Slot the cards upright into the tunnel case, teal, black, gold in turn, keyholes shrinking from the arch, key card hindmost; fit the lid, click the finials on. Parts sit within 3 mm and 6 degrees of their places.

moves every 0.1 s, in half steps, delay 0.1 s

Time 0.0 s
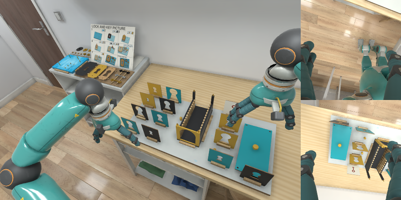C544 R562607328500600500403500525126t500425646i512574647m488574647e598584273 L449624335501600500597499476126t500575645i512426647m488426647e394602302

hold
R500496500 L500496500
R501484498e497484497 L499484497e500482494
R499468497e496468492 L499470497e499466491
R497456497502500501500e494458492 L501458498503500499500e500458494
R499450497e491456495 L500450500e503456497
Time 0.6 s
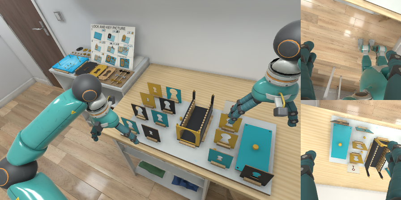C544 R562601327500600500403499525126t500425646i512574647m488574647e597581272 L449619334501600500597499476126t500575645i512426647m488426647e394598301

R501446498e489456496 L500446500e505456498
R500452500501500498500e491456497 L501452498e503456497
R500454500e491454495 L501454498e503456497
R501454498e494454494 L500456500e501456496
R499454497502500501500e496456494 L500456500e502456494
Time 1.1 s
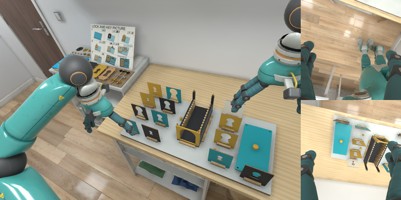C544 R561589327500600501403500525126t500425646i512574647m488574647e594568271 L449607334501600501597499476126t500575645i512426647m488426647e395585300

R499456497e494458494 L501456498e500458494
R500462500e494460494 L501460498502500501500e499462496
R500460500e491458495 L500460500e501462496
R500460500e489458494 L500460500500500500500e501460496
R501466503e489462496 L499466502e502462494
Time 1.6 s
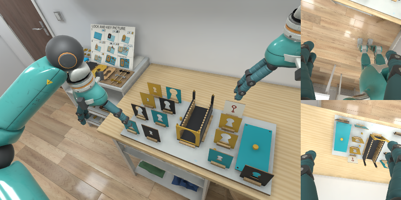C544 R561575326500600502403499525126t500425646i512574647m488574647e592556269 L449593334501600502597500476126t500575645i512426647m488426647e395574299

R501478504498500499500e491468497 L501478504498500499500e502466494
R501494509496500501500e492478497 L502494507497500501500e501474496
R501506509 L502504507
hold
R502502501
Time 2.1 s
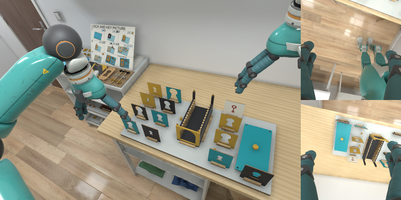C544 R562573328500600499403500525126t500425646i512574647m488574647e590549268 L449591335500600500597500476126t500575645i512426647m488426647e396566298

L499492497501500498500
hold
R499500497500498500500t500507500i500493500m500493500 L502500501500498500500t500492500i500508500m500508500
R501510496500492500500t500512500i500488500m500488500 L507508505500494500500t500488500i500512500m500512500
R503526492499484502500t500511500i500489500m500489500e520500486 L512520513499486502500t500489500i500511500m500511500
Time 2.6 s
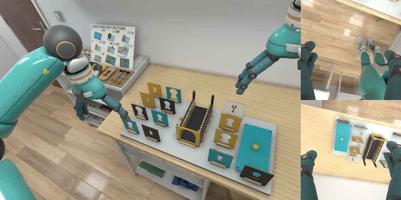C544 R562573328500600500403500524123t500429646i512569647m488569647e590549269 L450591335501600500597499478122t500570646i512431647m488431647e396567298

R503540486499476502500t500509499i500490499m500490499e530502481 L521532520499474502500t500491500i500511500m500511500
R504550482499468502500t500507500i500489500m500489500e539514484 L527540526499468502500t500493500i500511500m500511500
R502554482499464504500t500506500i500489500m500489500 L529542527499466502500t500494500i500511500m500511500
R504560482499464504500t500506500i500488500m500488500 L530546530499464502500t500494500i500511500m500511500
R504556482499466502500t500507500i500489500m500489500 L530544530499466502500t500494500i500511500m500511500
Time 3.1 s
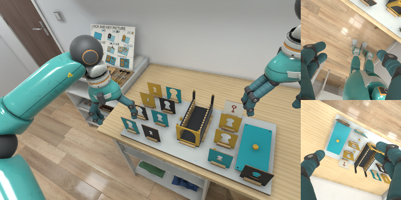C544 R562586324498600498400498497091t500443646i512552647m488552647e599553265 L456601342499600498600501504091t500557646i512448647m488448647e400568303

R502558482499464502500t500507500i500489500m500489500 L528544529499466502500t500493500i500511500m500511500e527500520
R502558484499464504500t500508500i500488500m500488500 L528544529499464502500t500492500i500511500m500511500
R504558482497464503500t500509500i500488500m500488500 L528544529501464503500t500491500i500512500m500512500
R504558482497466503500t500509500i500488500m500488500e526522492 L528546529499466502500t500491500i500512500m500512500
R502558484499466502500t500509500i500488500m500488500 L530544530499466502500t500491500i500512500m500512500
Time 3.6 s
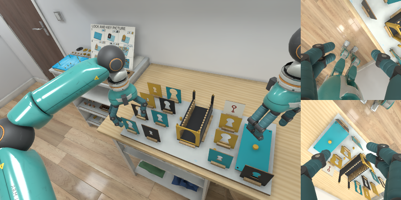C544 R563603319497600496407496464062t500455646i512534647m488534647e608560264 L464613350497600496593504537063t500546646i512465647m488465647e407570309

R502558482499464502500t500510500i500488500m500488500 L530544530499464502500t500491500i500513500m500513500
R504560482499464504500t500512500i500488500m500488500 L528546529499464502500t500489500i500513500m500513500
R503556484499464504500t500512500i500494500m500494500 L528546529501466503500t500488500i500506500m500506500
R502558484499466502500t500513500i500495500m500495500 L530546530501466503500t500487499i500505499m500505499
R502558482499466502500t500513500 L530544530499466502500t500486499
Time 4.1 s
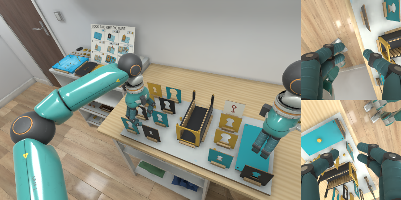C544 R564619314496600494424493435031t500471646i512519647m488519647e615568262 L472626358496600494575507565032t500530646i512481647m488481647e416574315

R504558482499464502500t500506498i500493498m500493498 L528544529499466502500t500494498i500507498m500507498
R504558482497464503500t500503500i500499500m500499500 L528544529499464502500t500498500i500501500m500501500
R502558484497464503500t500502500 L529546531499464502500t500496499i500502499m500502499
R502558484499464502500 L529546531499466502500t500488497i500507498m500507498
R504558482499466502500i500501500m500501500 L528546529501466503500t500499501i500499501m500499501
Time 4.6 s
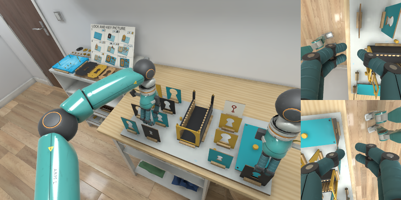C544 R564635309496600491451491413018t500481646i512516647m488516647e619576262 L480638366496600491549509586017t500519645i512485646m488485646e427580321

R504558482499466502500e512520496 L529544527501466503500t500496499i500502500m500502500
R501548485499470502500 L524536523500470500500t500504502i500495502m500495502
R501532492499480502500 L516524516500480500500
R500518494499488502500 L507512509502488501500
R501508496 L503508503
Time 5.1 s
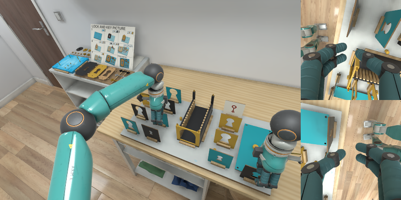C544 R565648306497599490475489404018t500482646i512517647m488517647e622582262 L486648372497599490526510596016t500517645i512484647m488484647e436586324

R501502498 Li500499500m500499500
L502500501
hold
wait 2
B501501499
B506505496
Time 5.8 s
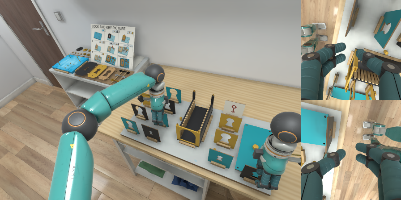C544 R565648305497599490476489404018t500482646i512517647m488517647e622582262 L487649373497600491524510597018t500518646i512483647m488483647e437587324

B512510492
R498502506 L498504506498500499500 B519516488
L496504505 B525521484
B531525481
L499500502 B535529478
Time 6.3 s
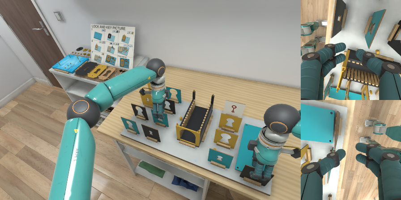C544 R564648313496599490472489405018t500482646i512517647m488517647e619582267 L488649384497599490529510595018t500518646i512483647m488483647e437587336

B539532476
B541533474
B543534473
B543534473
B541534473
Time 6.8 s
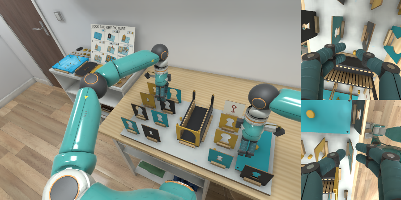C544 R561648333496599490463489408018t500482646i512517647m488517647e612582281 L493649411496599491538510592018t500518646i512483647m488483647e437587366

B539532475
B536529477
B532526480
B527522483
B521518486
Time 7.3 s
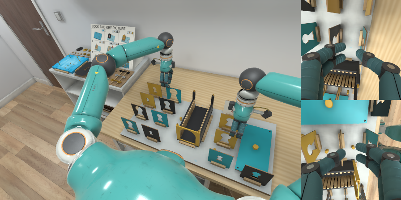C544 R561649351495599491455489411018t500482646i512517647m488517647e607582294 L500649434495599491546510588018t500518646i512483647m488483647e440587396

B515513490
B508507495
hold
hold
hold
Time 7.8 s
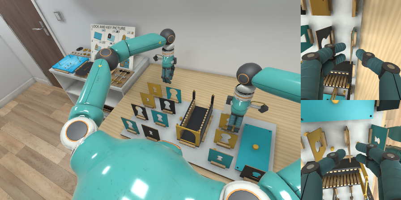C544 R561648356494599491453489413018t500482646i512517647m488517647e605582299 L502649440495599491548510587018t500518646i512483647m488483647e442587406

hold
hold
hold
hold
L498514499
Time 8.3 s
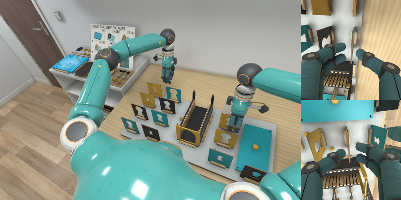C544 R561648355494599491453489413018t500482646i512517647m488517647e605582299 L502649440495599491548510587018t500518646i512483647m488483647e442587406

L496530501498498499500i500501500m500501500
L493548502t500495499i500504499m500504499
L493556502498498499500t500497500i500503500m500503500
L494550500t500494498i500505498m500505498
L497534501t500501500i500500501m500500501
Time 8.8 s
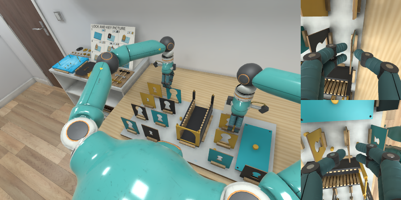C544 R561648355494599491453489413018t500482646i512517647m488517647e605582299 L500659440495599489546511588012t500515645i512486646m488486646e441591407

L500518500t500501500i500500501m500500501
Lt500502501i500499501m500499501
hold
Lt500497501i500505500m500505500
Lt500496500i500506499m500506499
Lt500495500i500506500m500506500
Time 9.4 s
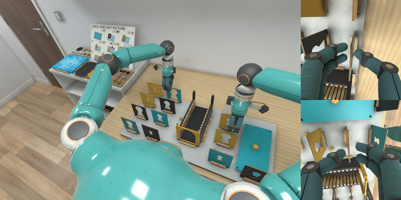C544 R561648355494599491453489413018t500482646i512517647m488517647e605582299 L500663440496599490546511588011t500515645i512487647m488487647e441594407

Lt500495500i500506500m500506500
Lt500495500i500505500m500505500
Lt500496498i500504498m500504498
Lt500485492i500512494m500512494
Lt500476485i500519489m500519489
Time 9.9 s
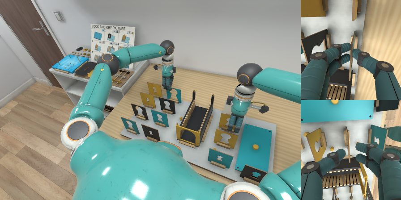C544 R561648355494599491453489413018t500482646i512517647m488517647e605582299 L500663440496599490546511588000t500510646i512493647m488493647e441594407

L500498500t500473483i500521488m500521488
L500484500i500521488m500521488
L500464500
L501436496
L502412488
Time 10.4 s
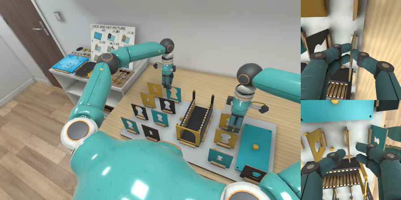C544 R561648355494599491453489413018t500482646i512517647m488517647e605582299 L500659440495599490546511588000t500508644i512494646m488494646e441592407

L505408468
L510416446
L513436426
L516454412
L517472404e489466490
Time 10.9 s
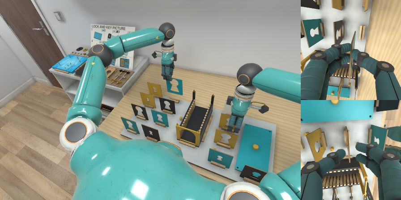C544 R561648355494599491453489413018t500482646i512517647m488517647e605582299 L502637429496599490547511588000t500508644i512494646m488494646e437580405

L519482398
L517486396
L517486396
L517486398
L519488398
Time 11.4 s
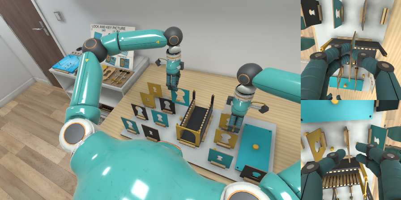C544 R561648355494599491453489413018t500482646i512517647m488517647e605582299 L507632404496599491547510588000t500508644i512494646m488494646e436572402

L518498400
L516510406
L512534428e527498495
L508556452e523508500
L504554476
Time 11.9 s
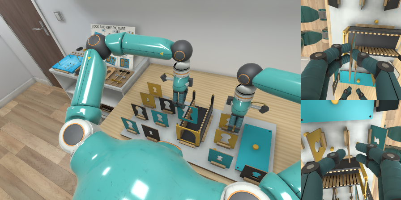C544 R561648355494599491453489413018t500482646i512517647m488517647e605582299 L512633376495599491547510588000t500508644i512494646m488494646e443569399

L501538492498500499500
L501520498
L500510500
L500504500
hold
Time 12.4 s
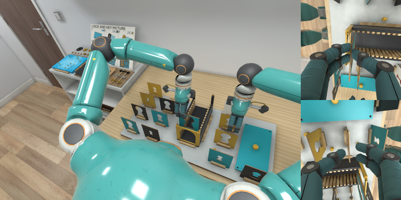C544 R561648355494599491453489413018t500482646i512517647m488517647e605582299 L512642373496599490546511588000t500508644i512494646m488494646e445572400

hold
hold
L502502501
L504508499
L503514499
L500516500
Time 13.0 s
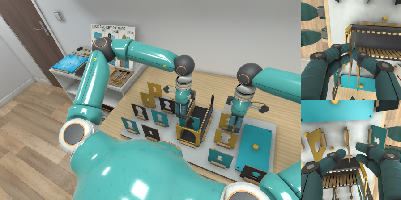C544 R561648355494599491453489413018t500482646i512517647m488517647e605582299 L513644373496599490547511588000t500508644i512494646m488494646e446572401

L500520500
L500526500
L499542502
L499552502
L499548502
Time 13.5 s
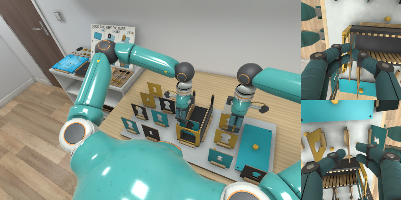C544 R561648355494599491453489413018t500482646i512517647m488517647e605582299 L513651373496599490547511588000t500508644i512494646m488494646e447576402

L499534502t500480489i500516492m500517492
L500516500t500493497i500506498m500506498
Lt500501500i500499500m500499500
L500500500t500502500i500498500m500498500
Lt500502499i500497499m500497499
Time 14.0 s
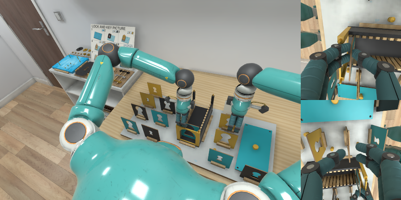C544 R561648355494599491453489413018t500482646i512517647m488517647e605582299 L513658373496599490546511588000t500510645i512493647m488493647e448580403

hold
Lt500501500i500498500
Lm500499500
L500498500t500505501i500492501m500494501
L498484499i500489501m500493501
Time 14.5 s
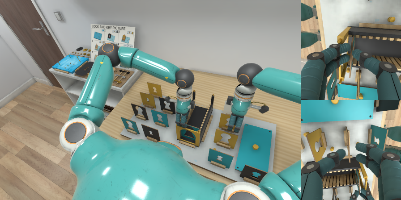C544 R561648355494599491453489413018t500482646i512517647m488517647e605582299 L513658373496599490547511588004t500512645i512491646m488490646e448580403

L494470504t500505500i500488501
L477466517t500503500i500494501
L455470531i500500501
L432484544i500502500
L419498554e407498506
